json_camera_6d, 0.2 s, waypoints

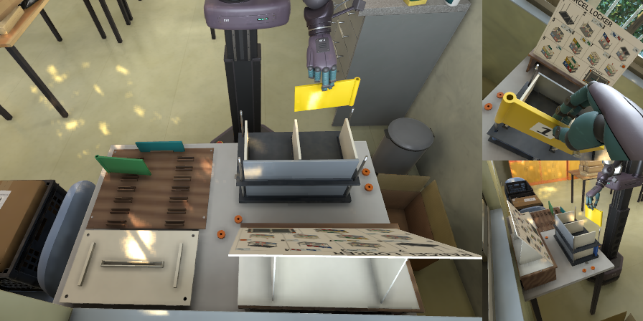R 250 -226 820, 20 56 80, -3 82 -57, 3, tips 14 38 125, 24 55 126, 6 56 125, -10 42 56, -22 42 51. Base. Camera 917, -6 -57 -82
{"arm": {"position": [0.250, -0.226, 0.820], "rotation": [0.979, -0.093, -0.181, -0.028, 0.820, -0.571], "gripper": 0.003, "thumb": [0.014, 0.038, 0.125], "index": [0.024, 0.055, 0.126], "middle": [0.006, 0.056, 0.125], "ring": [-0.010, 0.042, 0.056], "little": [-0.022, 0.042, 0.051]}, "base": [0.000, 0.000, 0.000]}

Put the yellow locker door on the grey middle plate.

{"arm": {"position": [0.251, -0.225, 0.824], "rotation": [0.970, -0.087, -0.227, -0.065, 0.807, -0.587], "gripper": 0.000, "thumb": [0.016, 0.052, 0.120], "index": [0.022, 0.047, 0.123], "middle": [0.006, 0.050, 0.122], "ring": [-0.011, 0.042, 0.056], "little": [-0.022, 0.042, 0.051]}, "base": [0.000, 0.000, 0.000]}
